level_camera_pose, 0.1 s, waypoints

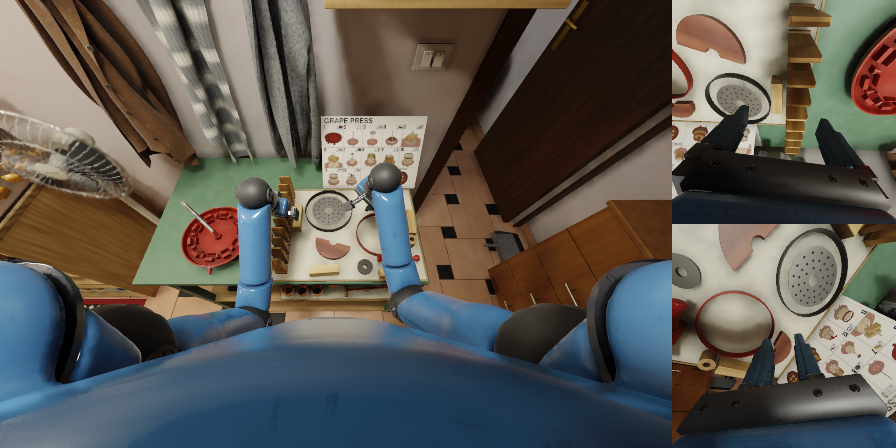R 99 624 431, -8 94 33, -67 -30 68, 30. L -179 624 389, 3 94 34, -99 -3 16, 94. Base. Head 0 61. Camera 826, 0 87 49, 100 0 0
R525656358492594533433470568030 L455656347503594534401497516094 B500500500 E500500

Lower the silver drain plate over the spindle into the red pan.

R524658359492595531424474560030 L457657351503594533401498516094 E497500
